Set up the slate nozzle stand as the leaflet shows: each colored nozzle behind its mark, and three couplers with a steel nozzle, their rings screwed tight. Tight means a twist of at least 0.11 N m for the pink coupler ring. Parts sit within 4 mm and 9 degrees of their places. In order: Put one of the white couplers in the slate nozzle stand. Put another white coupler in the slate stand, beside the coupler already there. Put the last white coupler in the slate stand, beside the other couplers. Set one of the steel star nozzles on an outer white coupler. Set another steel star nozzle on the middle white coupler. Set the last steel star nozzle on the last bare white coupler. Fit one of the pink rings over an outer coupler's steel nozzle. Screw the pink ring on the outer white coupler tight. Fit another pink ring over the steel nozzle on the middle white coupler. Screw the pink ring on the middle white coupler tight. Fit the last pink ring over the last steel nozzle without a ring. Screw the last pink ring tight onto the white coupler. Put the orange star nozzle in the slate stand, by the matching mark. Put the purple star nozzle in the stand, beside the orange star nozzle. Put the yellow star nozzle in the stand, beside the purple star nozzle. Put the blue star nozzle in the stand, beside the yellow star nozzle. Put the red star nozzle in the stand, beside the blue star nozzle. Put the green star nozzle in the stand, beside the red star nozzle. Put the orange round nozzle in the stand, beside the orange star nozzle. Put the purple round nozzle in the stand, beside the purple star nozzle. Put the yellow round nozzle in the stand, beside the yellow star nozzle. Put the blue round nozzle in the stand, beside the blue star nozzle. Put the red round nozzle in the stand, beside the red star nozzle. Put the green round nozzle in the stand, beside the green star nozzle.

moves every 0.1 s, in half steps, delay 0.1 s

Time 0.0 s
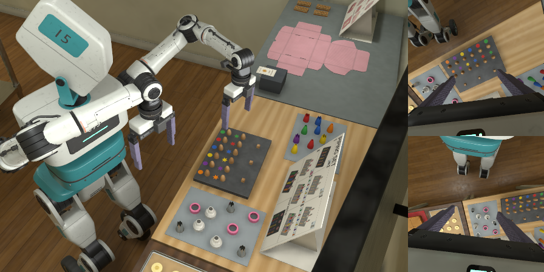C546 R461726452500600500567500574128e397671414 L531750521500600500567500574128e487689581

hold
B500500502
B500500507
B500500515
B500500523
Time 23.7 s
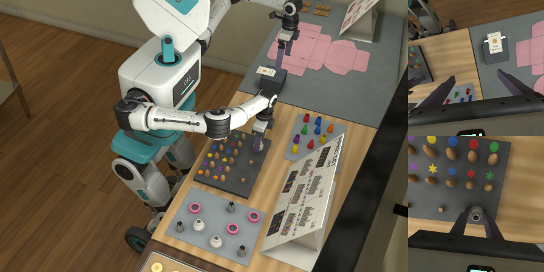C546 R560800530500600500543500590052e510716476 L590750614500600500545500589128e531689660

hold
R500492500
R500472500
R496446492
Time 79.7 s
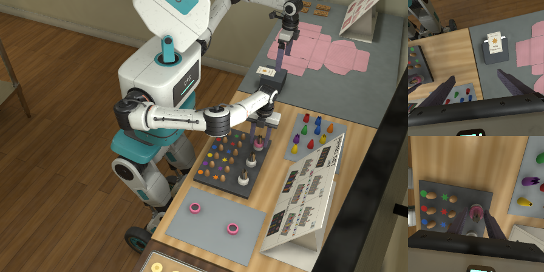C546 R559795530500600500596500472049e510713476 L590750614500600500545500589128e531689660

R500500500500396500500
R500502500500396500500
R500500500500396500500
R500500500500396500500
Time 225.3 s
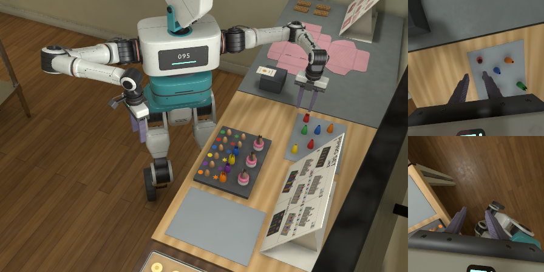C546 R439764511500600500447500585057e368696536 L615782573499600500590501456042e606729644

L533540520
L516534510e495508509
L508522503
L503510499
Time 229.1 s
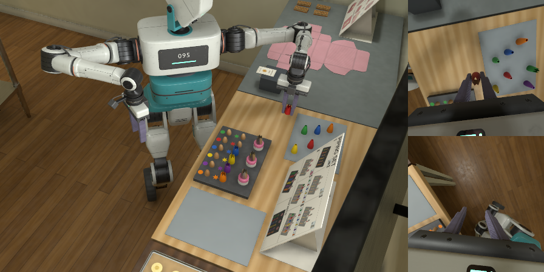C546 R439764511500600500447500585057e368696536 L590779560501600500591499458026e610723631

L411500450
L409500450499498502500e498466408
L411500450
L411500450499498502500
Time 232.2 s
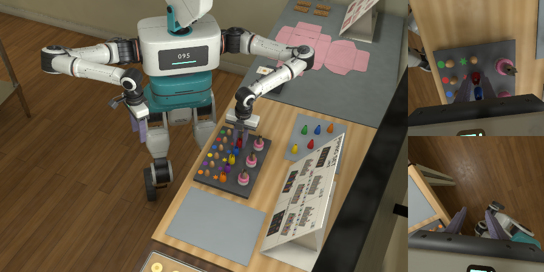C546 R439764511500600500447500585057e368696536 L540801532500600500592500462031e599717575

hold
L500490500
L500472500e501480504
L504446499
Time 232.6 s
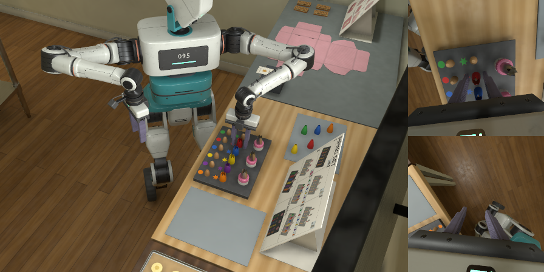C546 R439764511500600500447500585057e368696536 L539800532500600500592500462042e599716575

L513420500
L534416499502502501500
L562432498502506501500
L584454497500508500500
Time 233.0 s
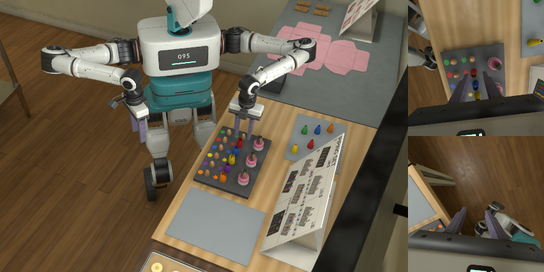C546 R438764511500600500447500585057e368696536 L543784532500600500592500461042e601710580

L597478495500508500500
L601494495501508498500e522510554
L603500495501508498500e517506550
L603500495501508498500
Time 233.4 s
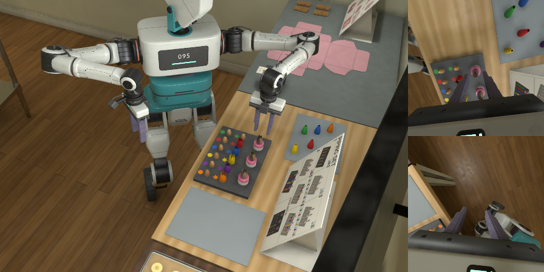C546 R439764511500600500447500585057e368696536 L564778531499600500589500455042e607711593

L603500495501508498500
L603500495501510498500
L604500494500510500500
L603500495500508500500
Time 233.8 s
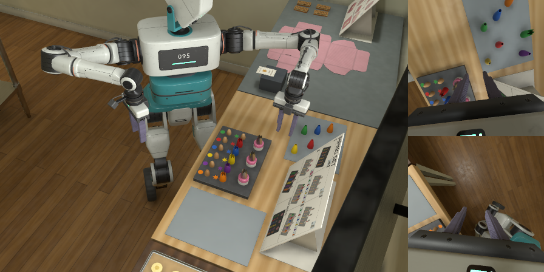C546 R439764511500600500447500585057e368696536 L587778530499600500586501449042e610714601

L603502495499508497500
L603500495499508497500e501498504
L601500495499508497500e499496496
L602502493499510497500e497494484
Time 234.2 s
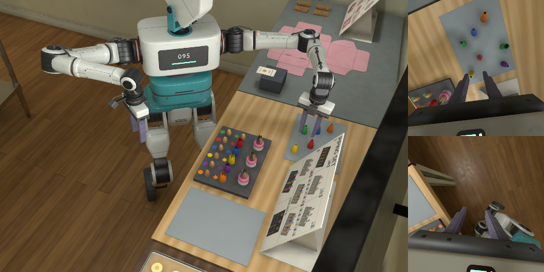C546 R439764511500600500447500585057e368696536 L610778529499600500583501444042e610715604

L602508493499510497500
L596518493499506497500
L587534494
L568544494499502497500
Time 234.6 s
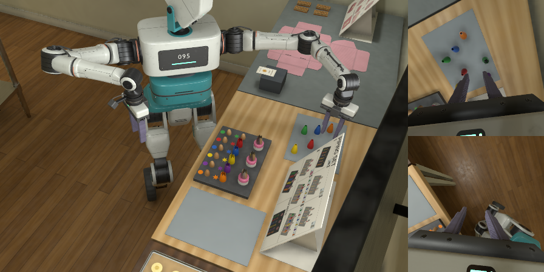C546 R439764511500600500447500585057e368696536 L632780529499600500579501439042e609715599

L540548495
L516540495
L505524498
L501512498501500498500
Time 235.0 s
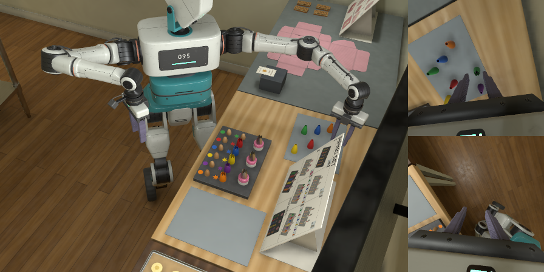C546 R439764511500600500447500585057e368696536 L643790528499600500578501438042e608718594

hold
hold
hold
L501522498
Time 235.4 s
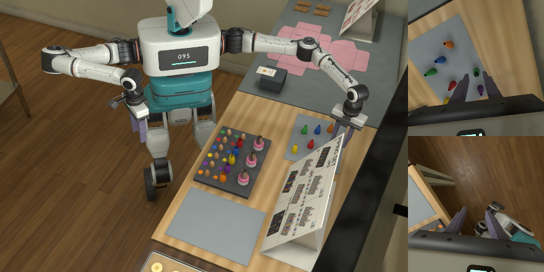C546 R439764511500600500447500585057e368696536 L643791528500600500578500438042e608719594

L501544498
L501554498
L502550501
L500536500
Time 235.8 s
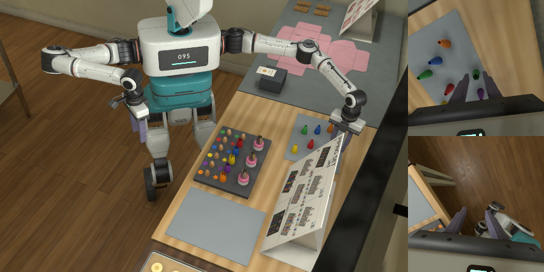C546 R439764511500600500447500585057e368696536 L643799528500600500578500438042e608722593

L500520500
L500510500
hold
hold
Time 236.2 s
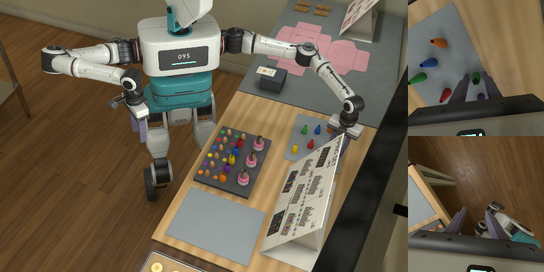C546 R439764511500600500447500585057e368696536 L643805528500600500578500438042e608724592

L500500500500500500460
L500500500500500500460
L500500500500500500460
hold
L500500500500500500470
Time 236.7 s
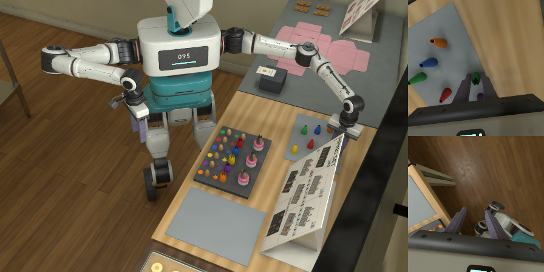C546 R439764511500600500447500585057e368696536 L643805528500600500578500438026e608724592

hold
L498490499
L496470501e501484509
L480448504500498500500e505476523
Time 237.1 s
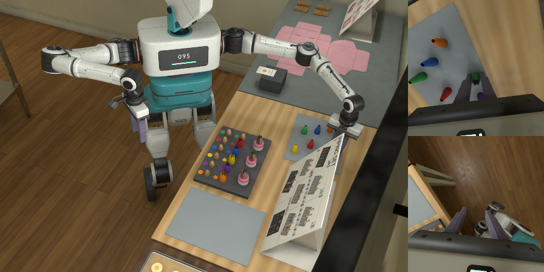C546 R439764511500600500447500585057e368696536 L643803527500600500578500438026e608724593

L454434510500494500500e510476539
L430440514500492500500e511480548
L410456515501492503500
L399476516501492503500
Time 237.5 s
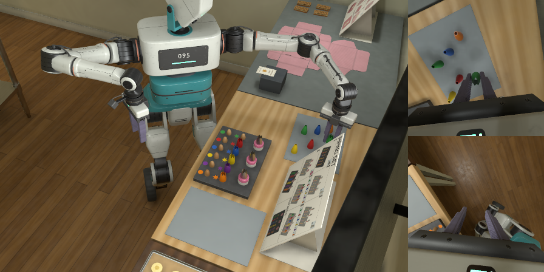C546 R439764511500600500447500585057e368696536 L631790530501600499581499442026e610718601

L397490517501490503500
L394496518501490503500
L392500518501490503500
L392502518501490503500
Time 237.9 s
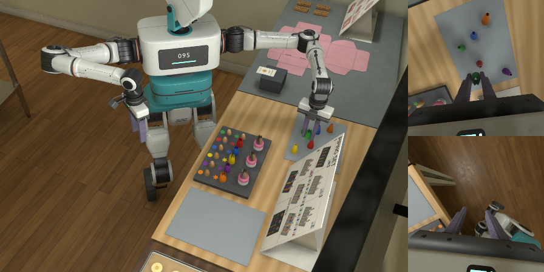C546 R439764511500600500447500585057e368696536 L608787533501600499585499448026e611719608

L394502518501490503500e498492495
L394502518501490503500
L393500516501490503500
L393502516501490503500
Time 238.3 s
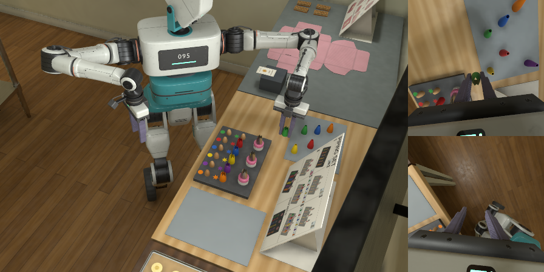C546 R439764511500600500447500585057e368696536 L584787537501600499589499454026e611718608

L393502516501490503500
L395502517501492503500
L399504518501494503500e488486449
L410506515e483484445
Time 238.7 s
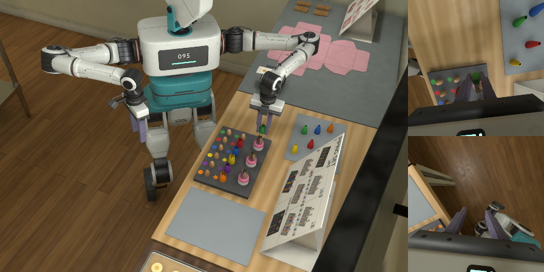C546 R439764511500600500447500585057e368696536 L561788541501600500592499461026e609716599

L428510511
L448514510
L464514507
L480512504500498500500
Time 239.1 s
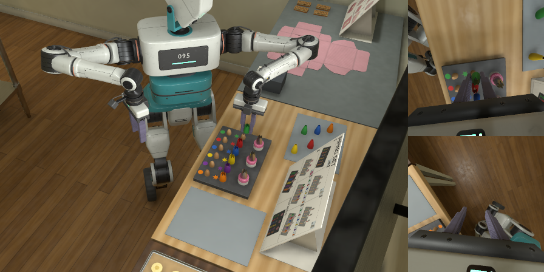C546 R439764511500600500447500585057e368696536 L546790543500600500592500461026e606714589

L491510501
L496508499
hold
hold
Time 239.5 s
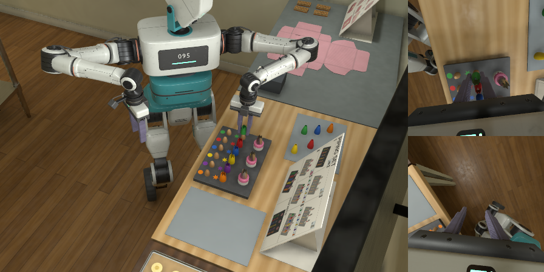C546 R439764511500600500447500585057e368696536 L544792544500600500593500462026e605715586

hold
L502516501
L502532501
L502532501
L499526502
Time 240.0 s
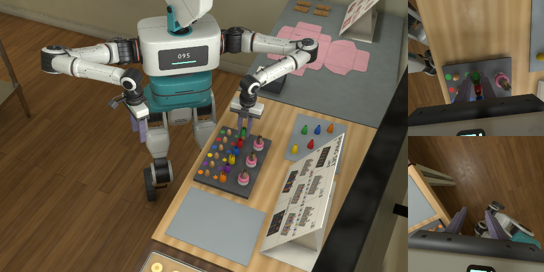C546 R439764511500600500447500585057e368696536 L544796544500600500593500462026e605716586

L499520502
L500516500
hold
hold
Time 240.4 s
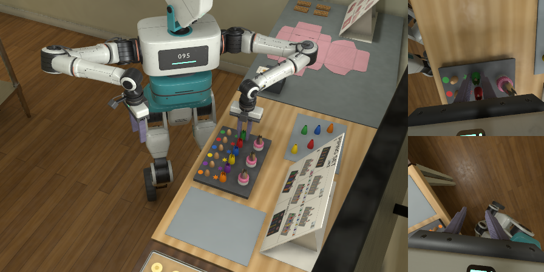C546 R439764511500600500447500585057e368696536 L544801544500600500593500462026e605718585

L500502500500500500516
hold
hold
hold
L497500501
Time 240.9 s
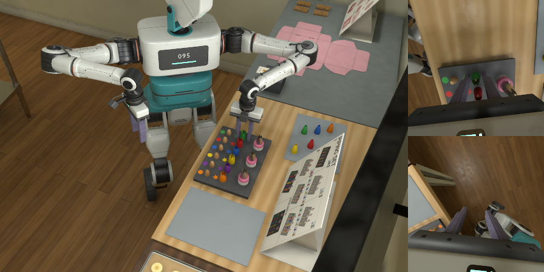C546 R439764511500600500447500585057e368696536 L545800544500600500593500462041e605718585

L497482501
L502458501
L518432502
L536418506e515470548
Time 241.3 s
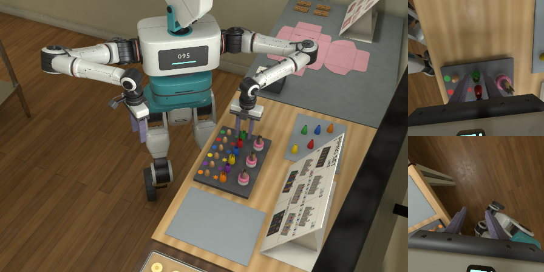C546 R439764511500600500447500585057e368696536 L545796544500600500593500462042e605717586

L564434510e521486569
L588460514e522504584
L602484516
L606496518500502500500
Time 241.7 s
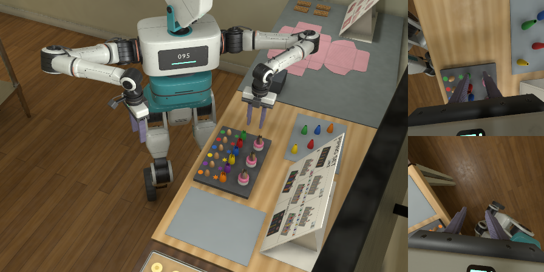C546 R439764511500600500447500585057e368696536 L558782546500600500593500462042e609714601

L607500516
L607500516
L607502516
L607502516
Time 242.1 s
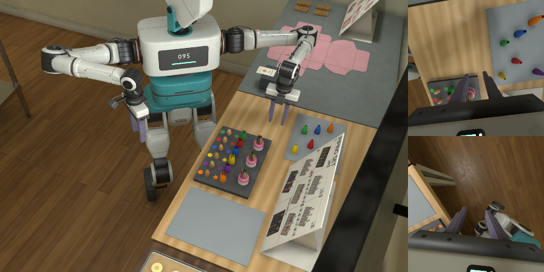C546 R439764511500600500447500585057e368696536 L579781549499600499592501461042e611720619

L609500516
L607500516
L607500516
L607500516
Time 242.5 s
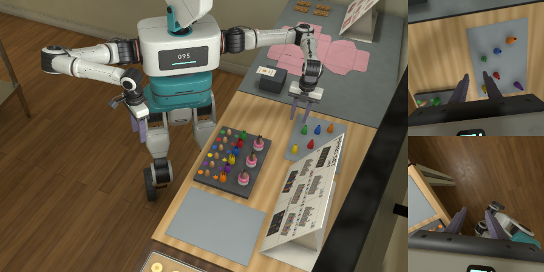C546 R439764511500600500447500585057e368696536 L606781553499600499592501461042e610723628

L607502516
L605506515501502498500
L601514514
L593524511
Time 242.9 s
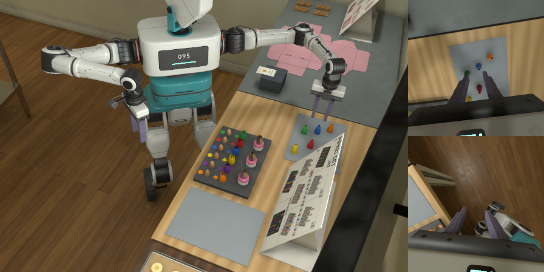C546 R439764511500600500447500585057e368696536 L629782557499600500592501461042e610723629

L569534509
L541538504
L520530498
L507518498
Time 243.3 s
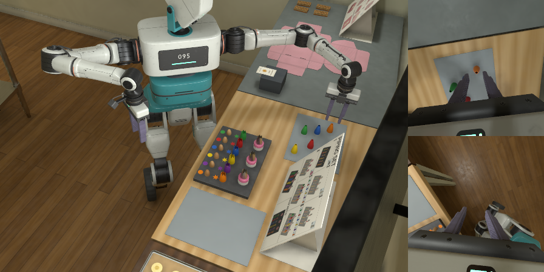C546 R439764511500600500447500585057e368696536 L645789560499600500592501460042e611723626

L502508501
L500504500
hold
hold
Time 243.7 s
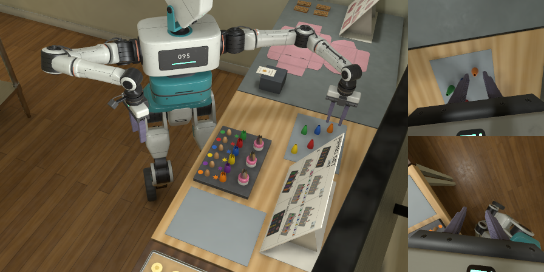C546 R439764511500600500447500585057e368696536 L646791560500600500592500460042e611723626

L497520501
L496542505
L497552503
L497552501
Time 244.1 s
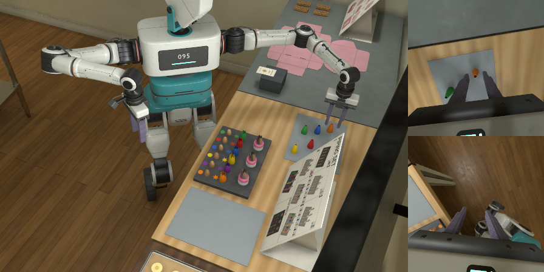C546 R439764511500600500447500585057e368696536 L645796560500600500592500460042e611724626

L500538500
L500520500
hold
L500502500
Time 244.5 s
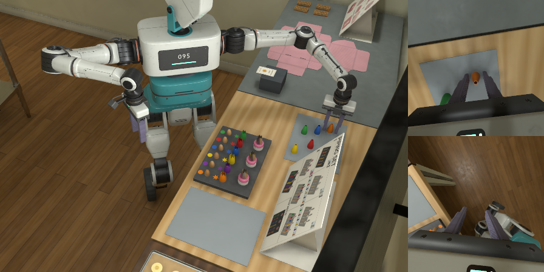C546 R439764511500600500447500585057e368696536 L645804560500600500592500460042e611724626

L500500500
hold
L500500500500500500460
L500500500500500500460
L500500500500500500460
hold
L500500500500500500473
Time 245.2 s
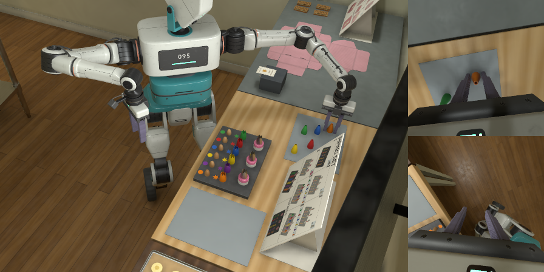C546 R439764511500600500447500585057e368696536 L645805560500600500592500460027e611724626

hold
L500498500
L498480499
L496458499
L486432493
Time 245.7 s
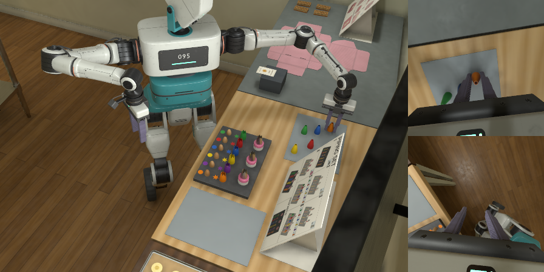C546 R439764511500600500447500585057e368696536 L645801560500600500592500460026e611724626

L473416486
L453418477
L435432469
L420454462
